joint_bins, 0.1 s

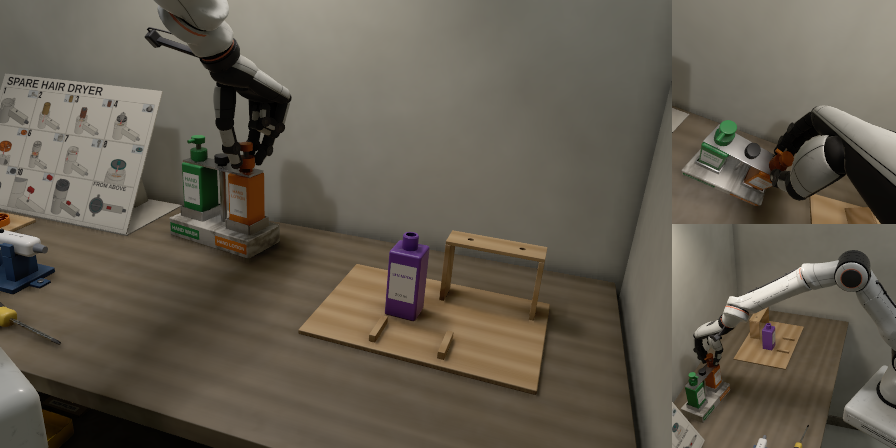R joints -27 32 91 -32 28 30, 710 314 1004, -1 1 -100, 99 17 0, 23, tips 22 43 176, 34 88 178, 9 87 178, -14 61 79, -31 59 72. Torso joints 583. Base. Camera 61 -552 1306, 67 65 -37, 71 -71 4

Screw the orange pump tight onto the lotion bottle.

123 131 124 107 145 159 15 128 128 128 128 128 128 128 128 128 128 128 128 128 128 128 128 128 128 128
